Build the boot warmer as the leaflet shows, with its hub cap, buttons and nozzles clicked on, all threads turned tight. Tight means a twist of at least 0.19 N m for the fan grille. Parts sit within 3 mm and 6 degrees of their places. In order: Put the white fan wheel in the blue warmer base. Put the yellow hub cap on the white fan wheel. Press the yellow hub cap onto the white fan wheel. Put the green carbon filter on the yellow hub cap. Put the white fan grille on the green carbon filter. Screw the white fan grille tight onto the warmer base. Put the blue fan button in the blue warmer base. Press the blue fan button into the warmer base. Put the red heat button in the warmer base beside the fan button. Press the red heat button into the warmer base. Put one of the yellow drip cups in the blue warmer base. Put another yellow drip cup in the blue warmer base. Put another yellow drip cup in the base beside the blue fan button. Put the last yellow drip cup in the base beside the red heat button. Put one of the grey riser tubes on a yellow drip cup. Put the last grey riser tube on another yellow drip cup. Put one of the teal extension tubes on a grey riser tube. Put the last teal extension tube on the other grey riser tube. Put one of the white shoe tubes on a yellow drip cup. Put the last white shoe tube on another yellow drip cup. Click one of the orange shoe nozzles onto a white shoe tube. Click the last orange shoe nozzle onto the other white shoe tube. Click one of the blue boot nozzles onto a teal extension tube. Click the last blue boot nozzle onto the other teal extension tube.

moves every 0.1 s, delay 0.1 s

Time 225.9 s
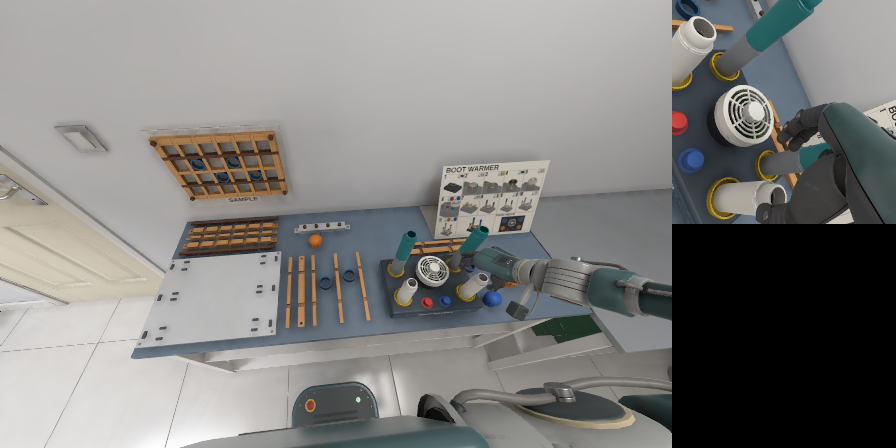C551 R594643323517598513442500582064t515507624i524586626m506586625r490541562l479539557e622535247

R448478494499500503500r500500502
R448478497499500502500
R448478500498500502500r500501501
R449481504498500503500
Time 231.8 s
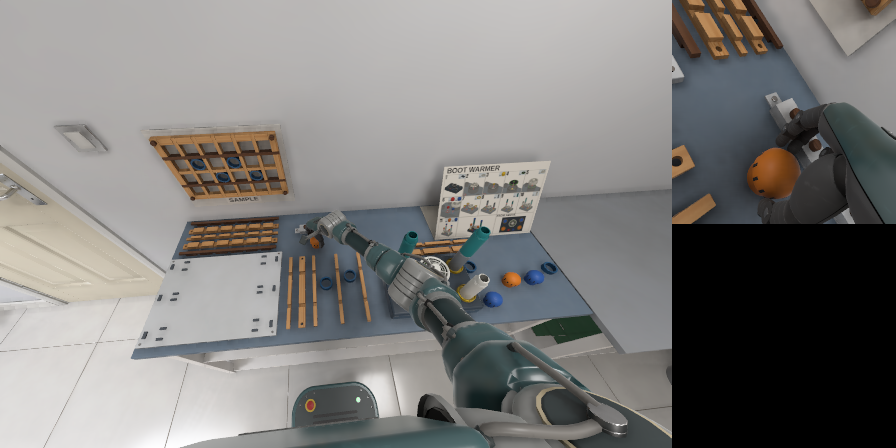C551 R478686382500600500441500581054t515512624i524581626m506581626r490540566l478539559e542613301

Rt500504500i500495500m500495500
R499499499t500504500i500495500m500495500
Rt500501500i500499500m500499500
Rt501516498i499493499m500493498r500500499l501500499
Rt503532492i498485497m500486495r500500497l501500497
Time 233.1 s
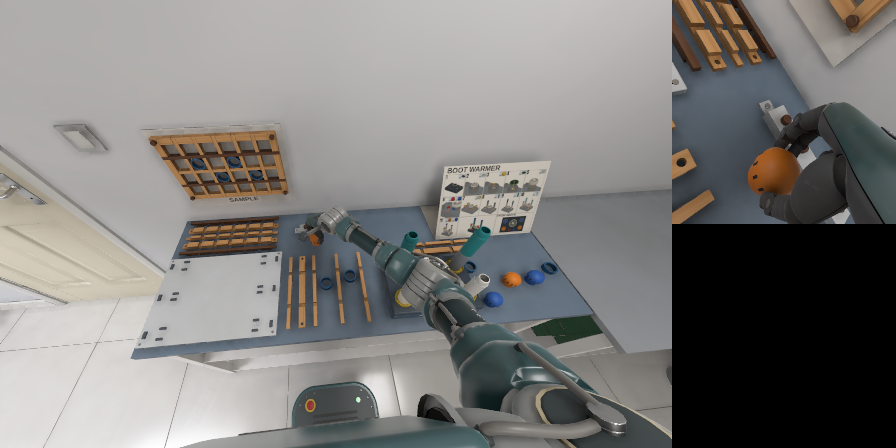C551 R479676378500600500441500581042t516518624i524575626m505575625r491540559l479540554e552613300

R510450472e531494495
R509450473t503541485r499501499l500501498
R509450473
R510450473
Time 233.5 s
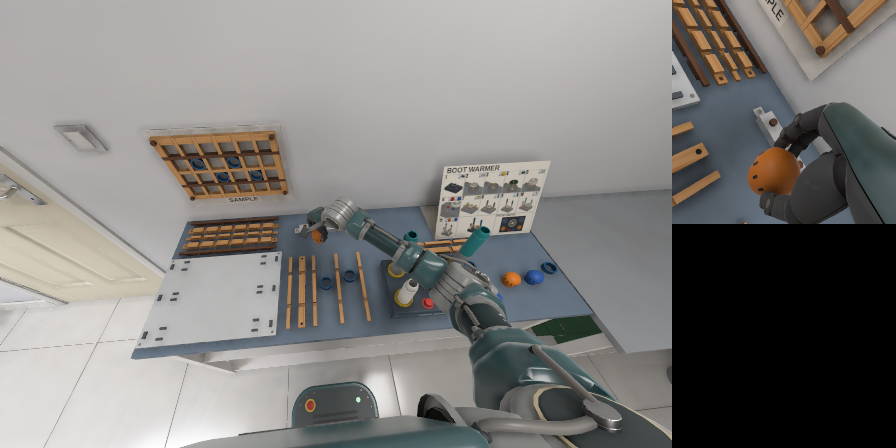C551 R484655367500600501442499581042t516518624i524575626m505575625r490541557l479541552e565611298

R510449472r500501499
R510449472
R509453474
R507460478
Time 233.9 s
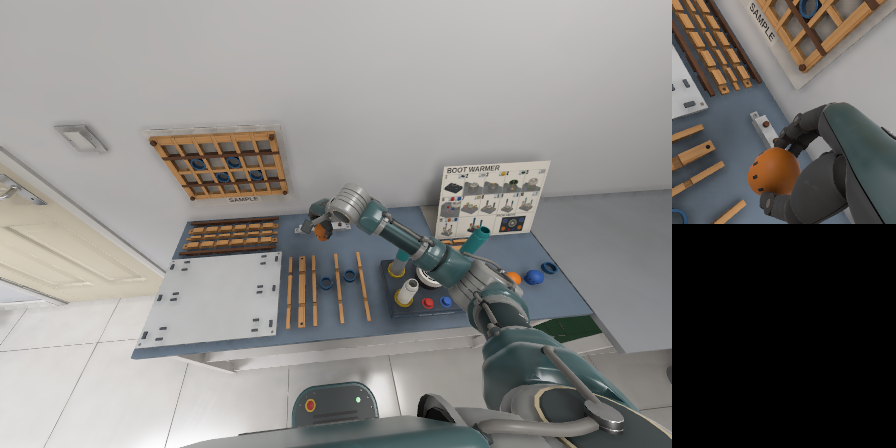C551 R488635356499600501442499581042t516518624i523575626m505575625r490542556l478542551e573607297

R504472485
R501486493t502541485r500501500
R500496498
hold
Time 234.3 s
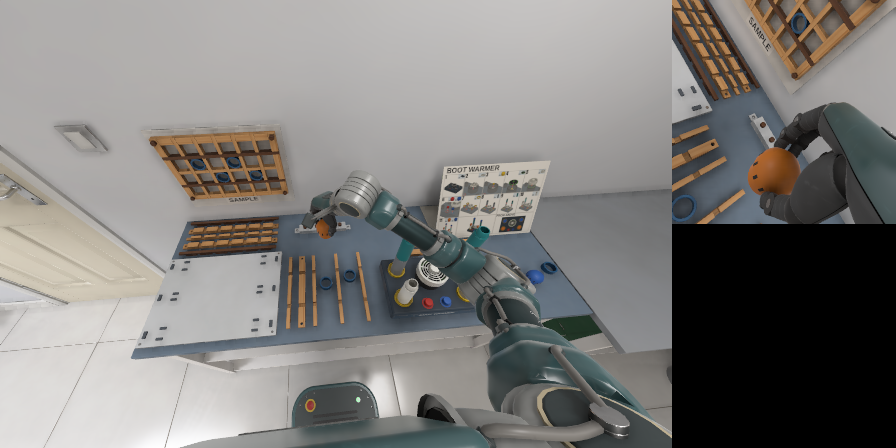C551 R491623350500600500442499581042t515518624i523575626m505575625r490542556l478542551e576604299

hold
B499498500
B495492500
B489483500
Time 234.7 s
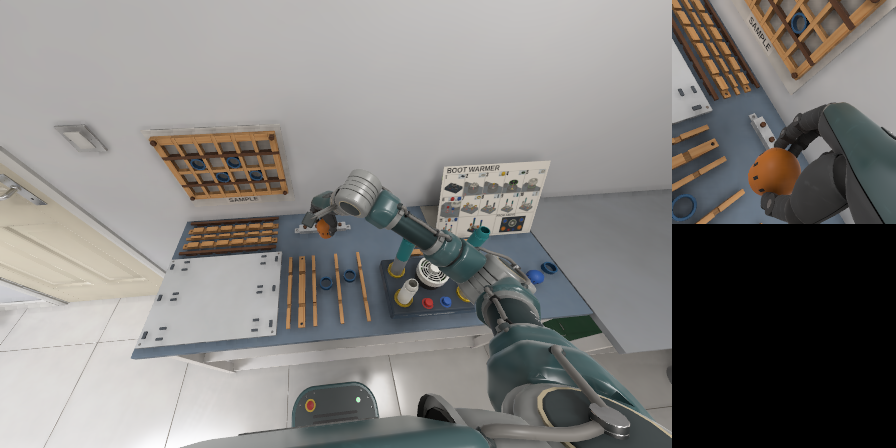C551 R491623350500600500441500581042t515518624i523575626m505575625r490543556l478542551e577604299

B483473500
B478464500
B474457500
B471452501
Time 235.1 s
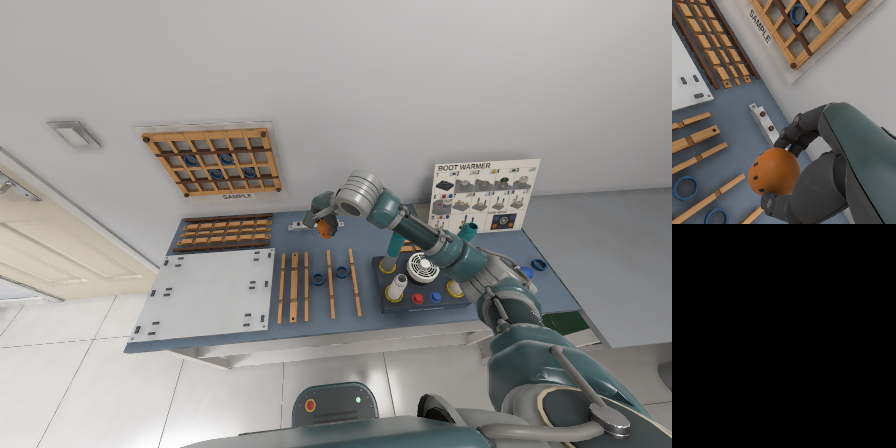C551 R492623350500600500441500581042t515518624i523575626m505575625r490543556l478542551e578604298

R499500499 B469449501
B468448501
B468448500
B469450500
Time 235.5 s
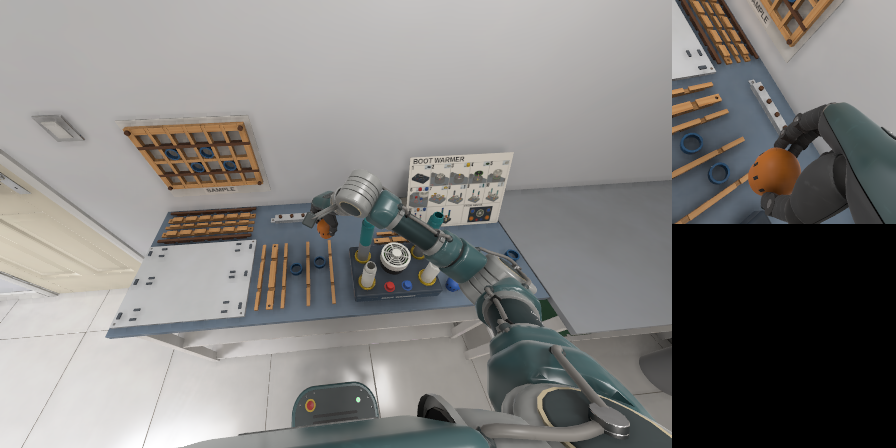C551 R491623350500600500441500581042t515518624i523575626m505575625r490543556l478542551e577604298

B471454500
B475460501
B479466501
B485474500
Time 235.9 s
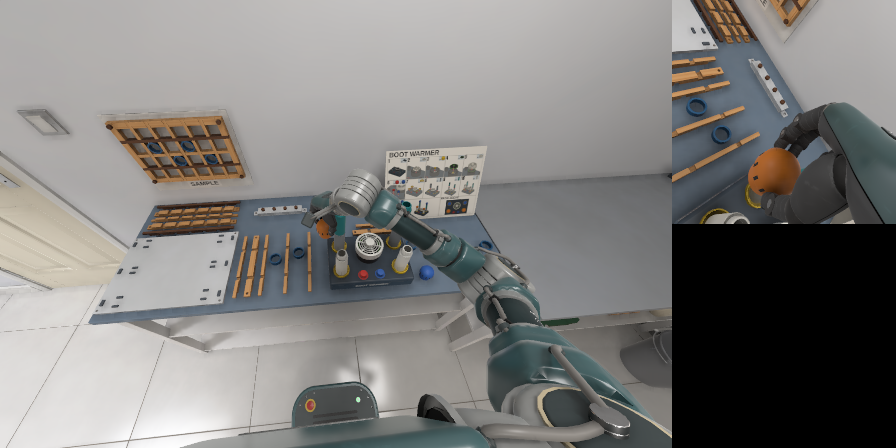C551 R491623351500600500441500581042t515518624i523575626m505575625r490543556l478542551e575604299

B490483500
hold
hold
hold
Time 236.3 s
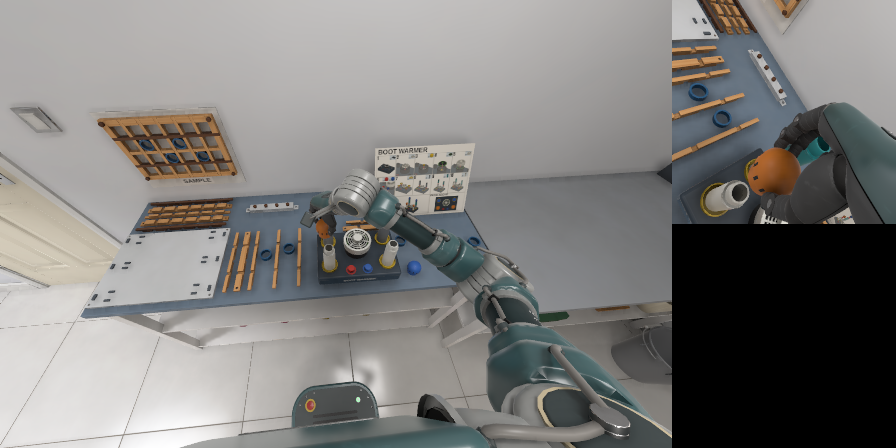C551 R490623351500600500441500581042t515518624i523575626m505575625r490543556l478542551e574604300

hold
hold
hold
hold
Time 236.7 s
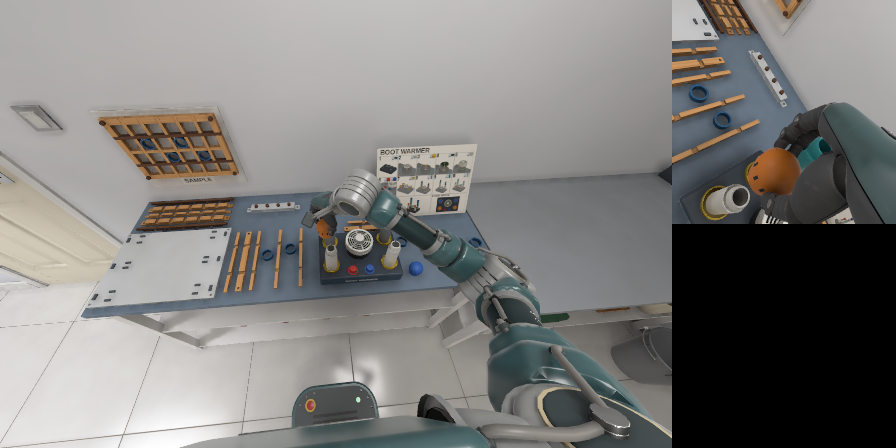C551 R491623350500600500441500581042t515518624i523575626m505575625r490543556l478542551e577604299

hold
hold
R502512498
R506523498
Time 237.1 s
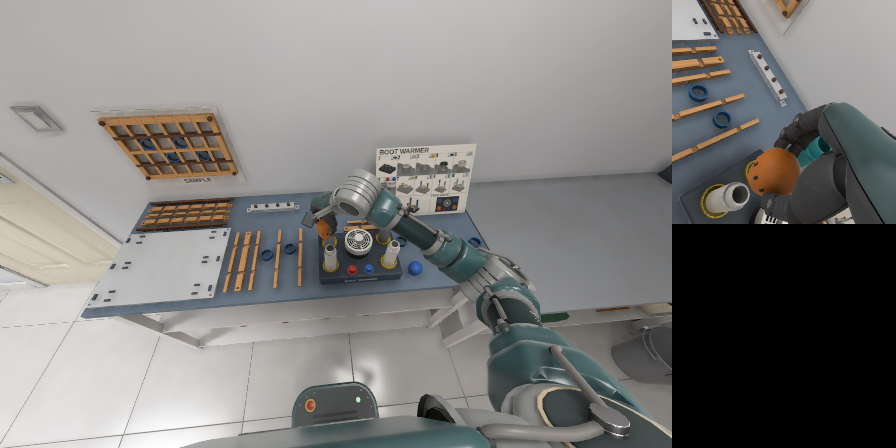C551 R491623350500600500441500581042t515518624i523575626m505575625r490543556l478542551e576604299

R507527497
R505521498
R502513498
hold
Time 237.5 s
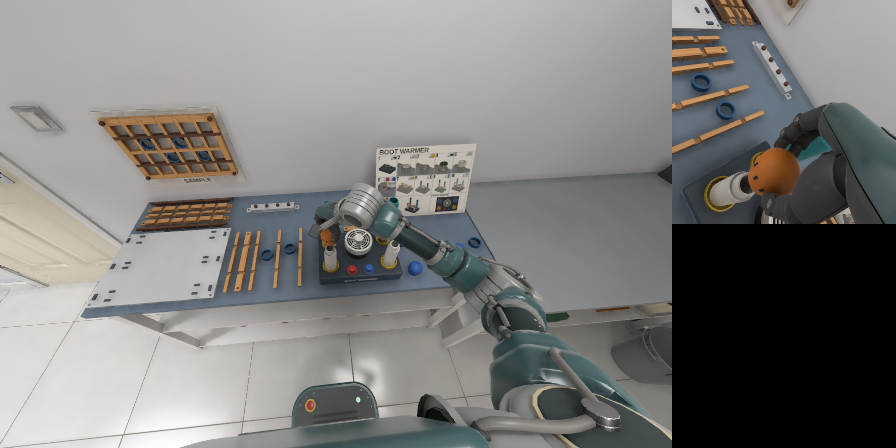C551 R493632350500600500441500581042t515518624i523575626m505575625r490543556l478542551e579607294

hold
Rt502541485m501479493
R499501499
R499512498
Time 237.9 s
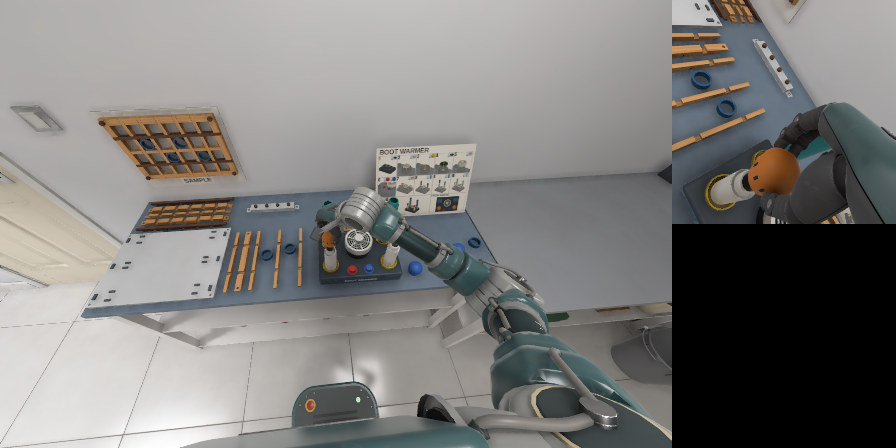C551 R494634350500600500441500581042t514518624i524575626m506575625r490543556l478542551e579607293

R499523497
R499523497
R499516498t506542485
R498511499
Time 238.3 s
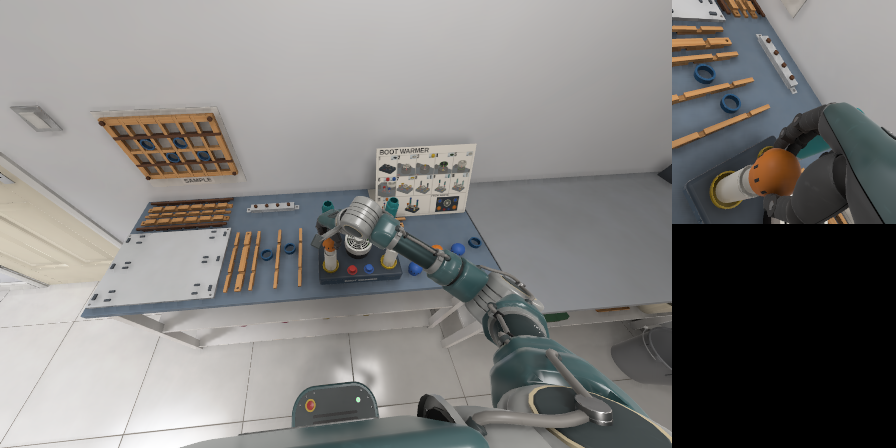C551 R494641349500600500441500581042t512518624i524575626m507575625r490543556l478542551e580610291

R499510499
R499509499
R500510499
R499511499t507542485
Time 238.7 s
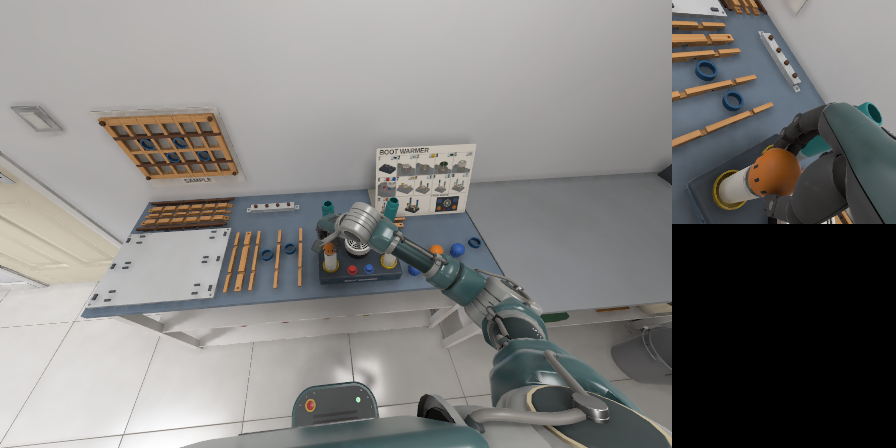C551 R494644350500600500441500581042t512518624i524575626m507575625r490543556l478542551e579611290

R500511499
R500513498
R500515498
R499514498t508542485
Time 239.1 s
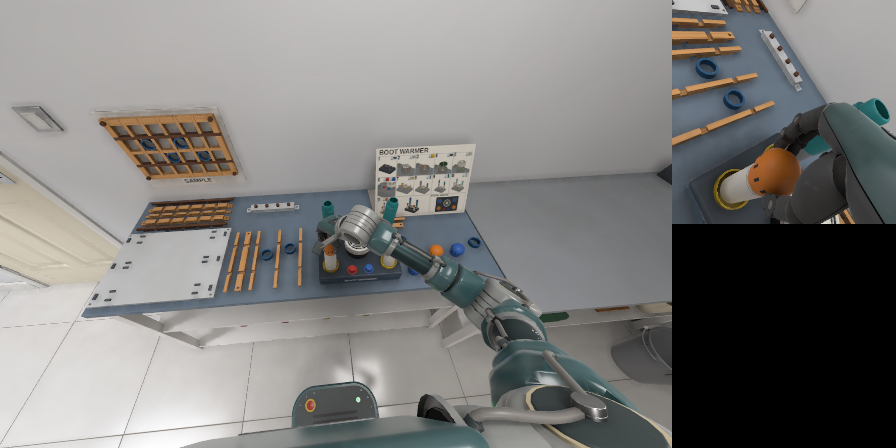C551 R493647350499600501441499581042t513518624i524575626m507575625r490543556l478542551e579612290

R500516498t506542485i498478494m498478492
R500516498
hold
hold
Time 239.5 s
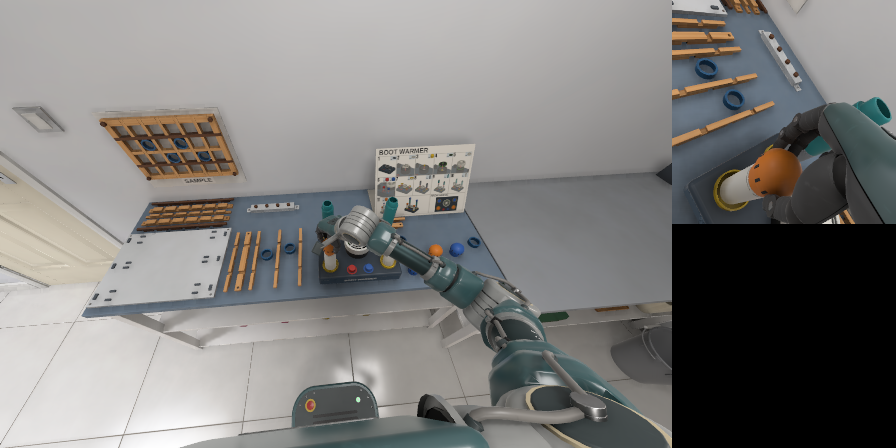C551 R493647351499600501441499581041t512518624i525574625m505574625r490543556l478542551e578612290

R500508498t503523495i498489498m501489497
R500502498t500501500i500500501m500500501
R500501498t500499500i500501500m500501500
Rt500499500i500501500m500501500
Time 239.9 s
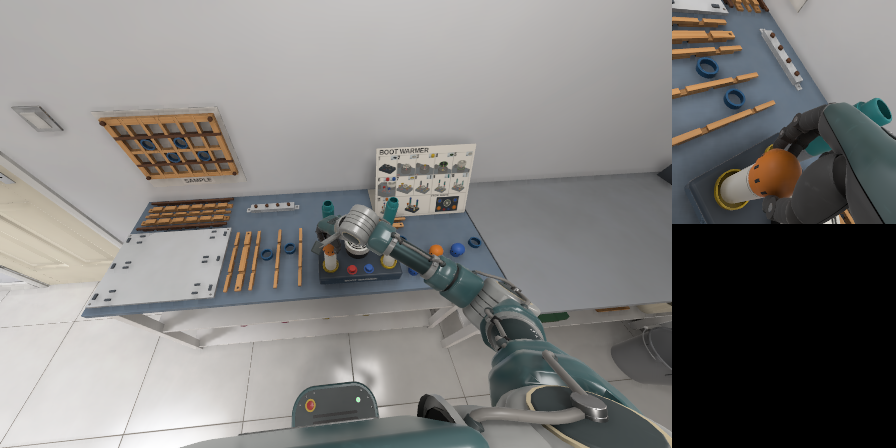C551 R493647350500600500441500581043t512516624i524575626m505575625r490543556l478542551e579612290

Rt500499500i500502500m500502500
R500497497t500499500i500503500m500502500
R500485498t502492500i500509500m500509500r500498503l500499503
R501473499t503491500i499510500m501511500r500497504
